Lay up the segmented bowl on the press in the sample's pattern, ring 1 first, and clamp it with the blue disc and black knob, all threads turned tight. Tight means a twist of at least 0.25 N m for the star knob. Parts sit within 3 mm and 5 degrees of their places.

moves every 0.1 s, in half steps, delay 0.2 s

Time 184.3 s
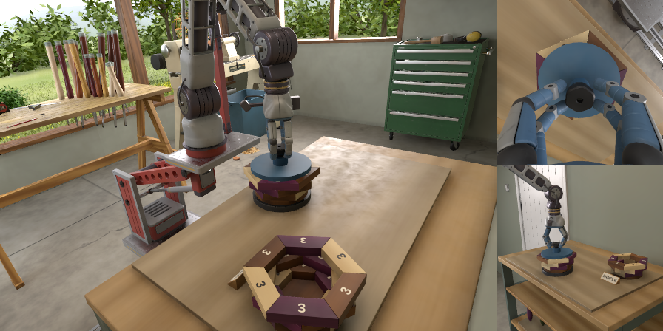C525 R517578437500600501496500600039t519472646i518528647m482528647r482473646e473465503

hold
R500500500500500500500
R500500500
Rt500501501i500498500m500497500
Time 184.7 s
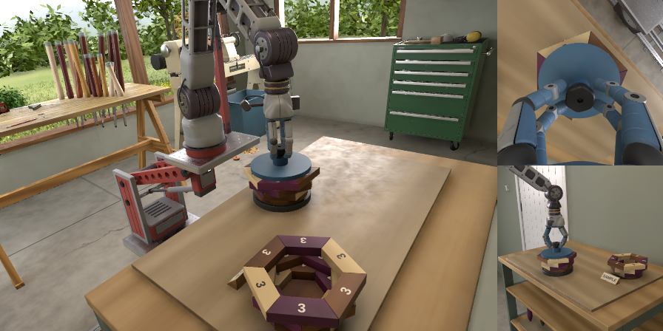C525 R517578437500600500496500600039t519472646i518528647m482528647r482473646e473465503

R500500500500502500500t500504501i500495500m500494500r500504501
R500500500498506500500t500505500i500495500
R500500500498510500500t500505500i500495500m500496500r500504501
R500500500500514500500t500504499i500496499m500496499r500503499
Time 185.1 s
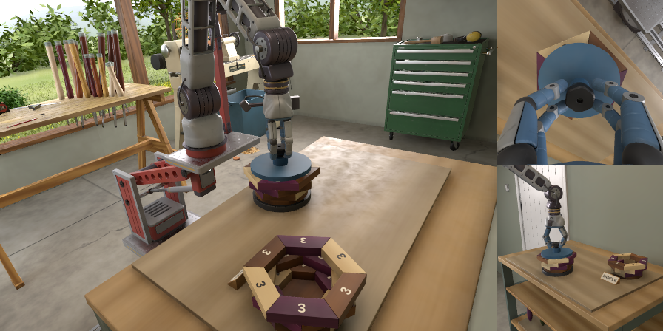C525 R517578437500600500498500600032t519476647i518524647m482523647r482475647e473465503

R500500500500524500500t500506498i500492497m500491497r500508497
R500500500500540500500t500501500i500499500m500498500r500503500
R500500500500570500500i500501501r500502500
R500500500500596500500m500499500
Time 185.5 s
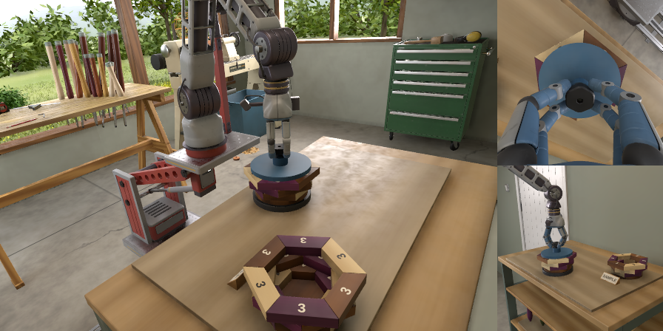C525 R517578437500600500515500599025t519479646i518520646m482522647r482478646e473465503

R502500502500610500500t499500500m500498499
R502500502500614500500m500497499r500502500
R500500502500616500500r500503500
R500500500500616500500t500501499
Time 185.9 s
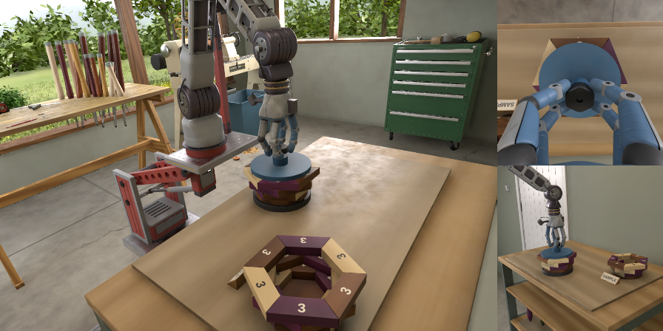C525 R518578437501600500578500563028t518478647i518522647m482522647r482478647e473465503

R500500500502616500500t500502499r500503499
R502500502502616500500m500497499r500503499
R502500502500616502500i500499499
R502500500500614502500
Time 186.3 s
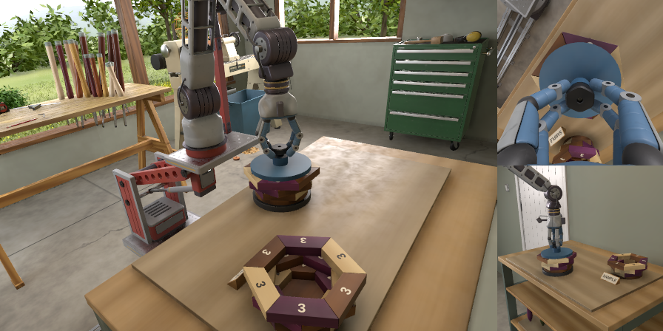C525 R518578437501600500599499485027t518478647i518522647m482522647r482478647e473465503

R502500500500614500500
R500500500500608500500t500502500i500499500r500504499
R500500500500570500500m500497499
R502500500500528500500
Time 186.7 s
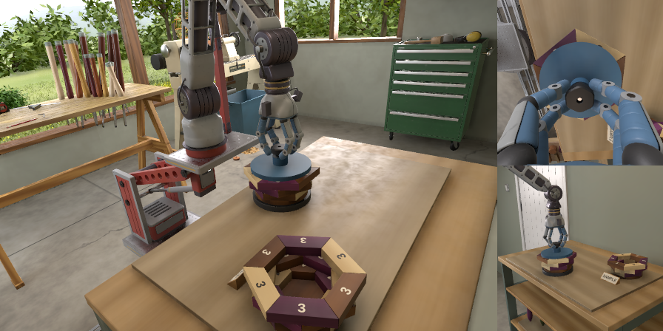C525 R518578437500600500558500419027t518479647i518522646m482522647r482478647e473465503

hold
Ri500498500
R502500500500500500500t500505498i500494498m500493498r500508497
R502500500500506500500t500513496i500482494m500482494r500519493
R502500500500514500500t500521491i500472487m500471487r500529486
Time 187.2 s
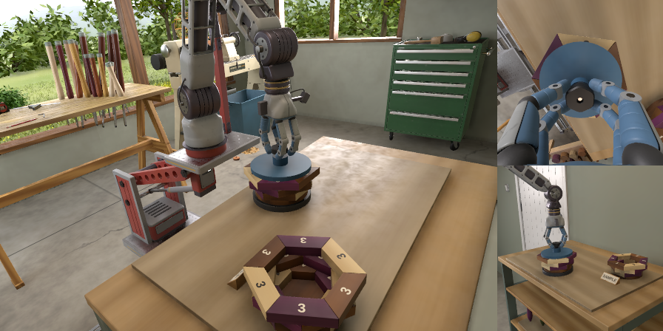C525 R518578437500600500548500412026t518479647i518521647m482522647r482479647e473465503

R502500500500526500500t500523490i500469485m500468485r500533484
R502500500500534500500t500521491i500471486m500470486r500531485
R502498500500538500500t500519492i500473488m500472487r500529487
R502498500500538500500t499518492i500474488m500473488r500528487
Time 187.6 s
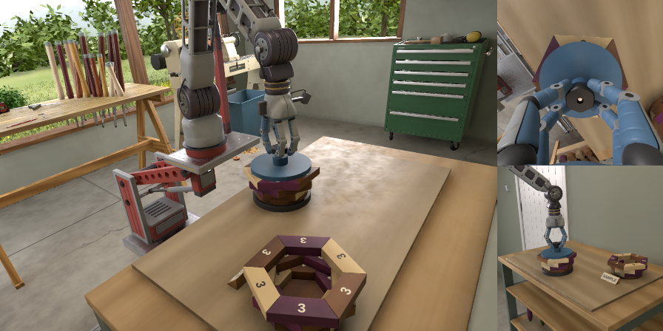C525 R518578437500600500536500407021t519482646i518519646m482519646r482481646e474465503

R502498500500540500500t499517493i500474489m500474489r500527488
R502498500500540500500i500475489
R502498500500540500500m500475489r500526489
R502498500500540500500
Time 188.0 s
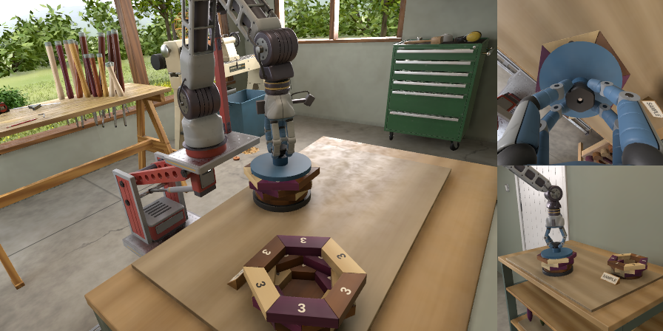C525 R518578437500600500509500400021t519482646i518519646m482520646r482481646e473465503

R502498500500540500500i500476490
R502498500500540500500t500516493
R502498500500540500500r500525489
R502498500500540500500
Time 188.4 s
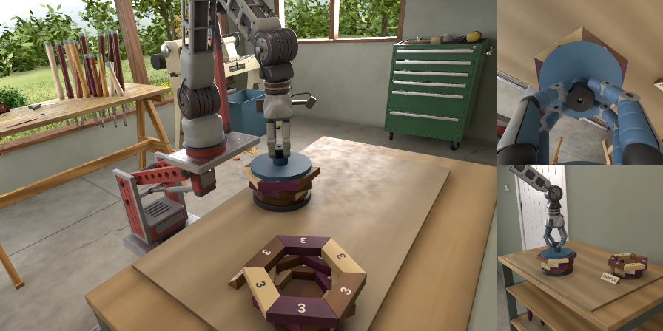C525 R518578437500600500482500402021t519482646i518519646m482520646r482481646e474465503

R502498500500540500500
R502498500500540500500
R502498500500530500500
R502498500500522500500
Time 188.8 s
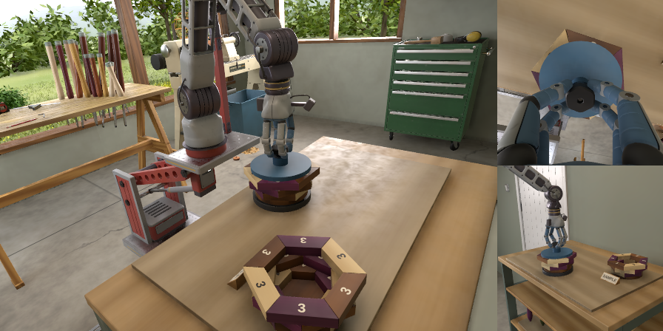C525 R518578437500600500456500410021t519482646i518519646m482520646r482481646e474465503

R502498500500516500500
R502498500500516500500
R502498500500516500500
R502498500500516500500
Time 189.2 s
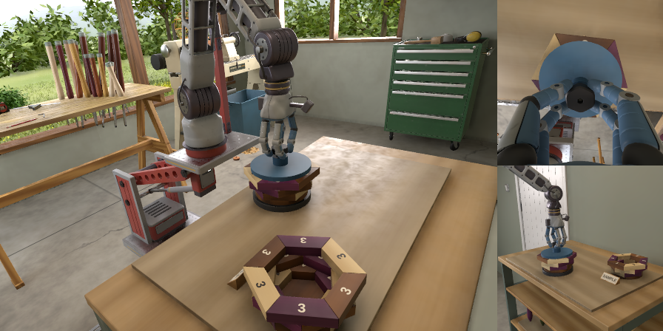C525 R518578437500600500444500417021t519482646i518519646m482520646r482481646e474465503

R502498500500514500500
R502498500500514500500
R502498500500516498500
R500500500500500500500
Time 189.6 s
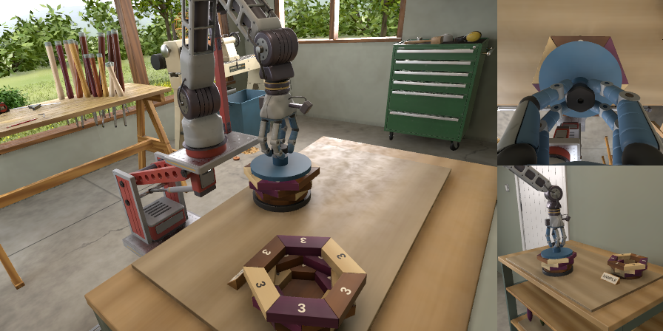C525 R518578437500600500437500423021t519482646i518519646m482520646r482481646e474465503

hold
hold
Rt498515494i501475489m501475489r501526488
hold
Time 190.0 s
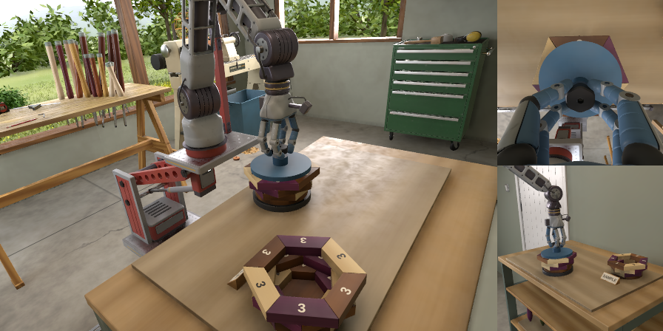C525 R518578437500600500436500423021t520482645i518519646m482519646r482481646e474465503

Rt499515494i501476490m501476490r501525489
Rt500507498i501488496m501488496r501512496
R500498500t501500500i500499500m500499500r500501500
Ri500501500m500501500r500499500
Rt500499500
Rm500500499
R500498500t499498500i500501500m500501500r500499500
Rt499494500i500505500m500505500r500495500
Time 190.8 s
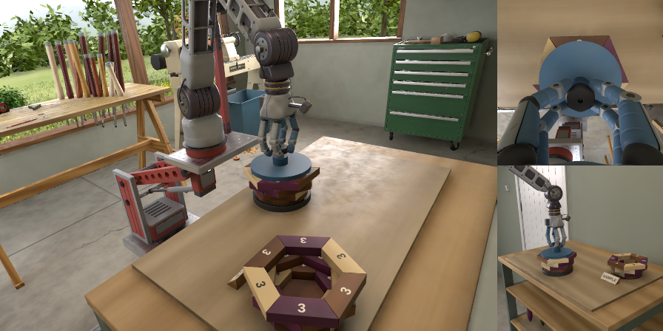C525 R518578437500600500436500423025t520480646i518521646m482522646r482478647e473465503

Rt499489500i500510500m500510500r500490500
R500492500t499488500i500514500m500513500r500487500
R500480500t499488500i500512500m500512500r500488500
R502458502t499489500i500511500m500511500r500489500
R506434502t500489500i500510500m500511500r500490500
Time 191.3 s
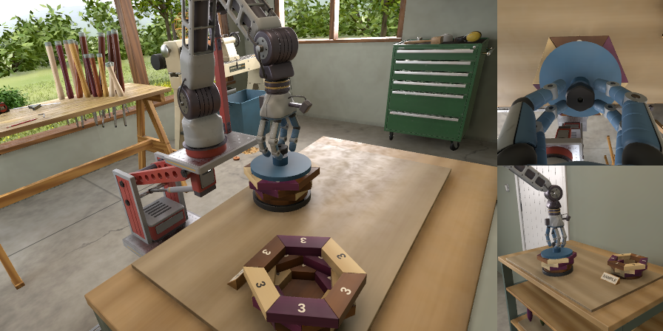C525 R518577437500600500436500423049t519468646i518533646m482533646r482468647e473464504

R518414511t500489500i500511500m500511500r500489500
R531406520m500507500
R549410532
R566426545
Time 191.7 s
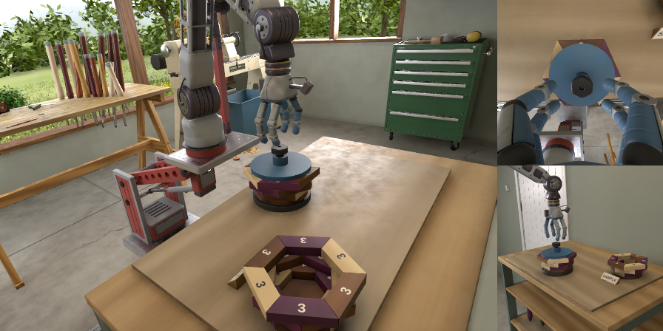C525 R520562439500600500436500423075t518454646i518545647m482546646r482455647e470462510

R572446549
R570464547
R556478537
R539488526
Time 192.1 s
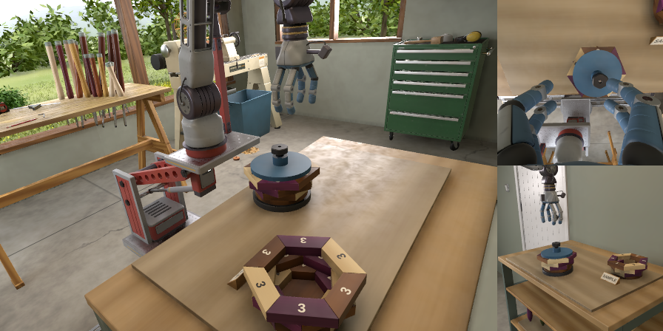C525 R533548448500600500436500423080t518452646i518548646m482547646r482452647e472462514

R521494515
hold
hold
hold
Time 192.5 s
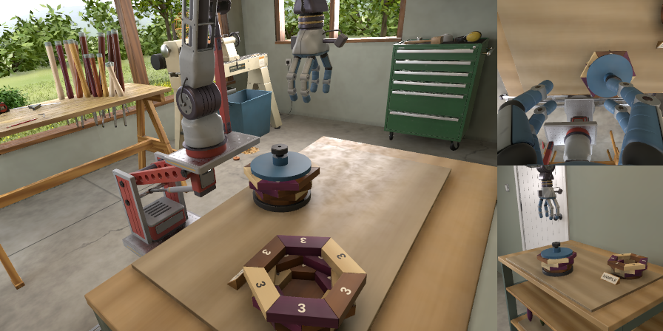C525 R541545452500600500436500423080t518452646i518548646m482547646r482452647e473462515

hold
hold
hold
hold
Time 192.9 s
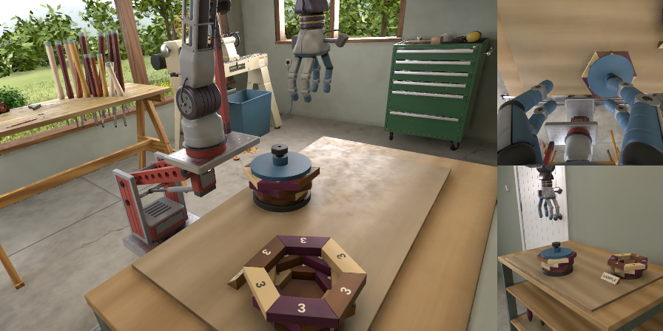C525 R540545452500600500436500423080t518452646i518548646m482547646r482452647e473462515

hold
hold
hold
hold
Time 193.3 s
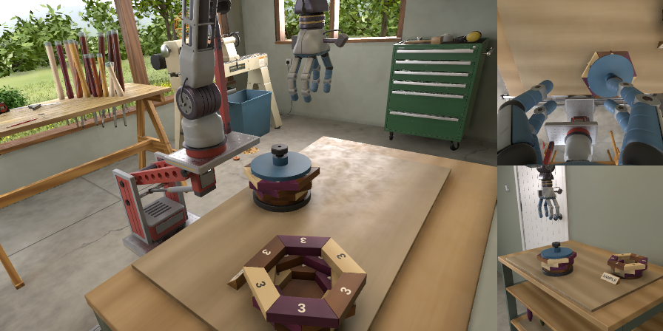C525 R540545452500600500436500423080t518452646i518548646m482547646r482452647e473462515

hold
hold
hold
hold
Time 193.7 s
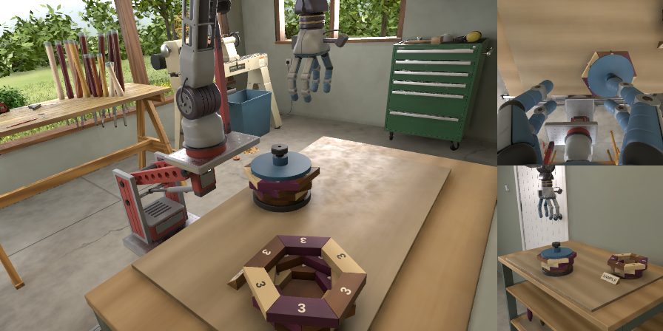C525 R540545452500600500436500423080t518452646i518548646m482547646r482452647e473462515

done
